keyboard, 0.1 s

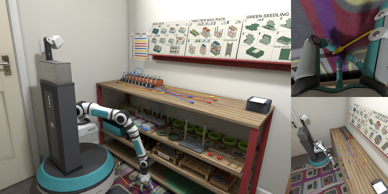R 11 1148 1287, 0 100 0, 30 0 95, 37, tips 0 -27 132, 113 -36 129, 16 21 133, -16 22 133, -111 -36 131. Base. Camera 1173, 1 27 96, 100 -2 0

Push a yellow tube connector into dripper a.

> f1
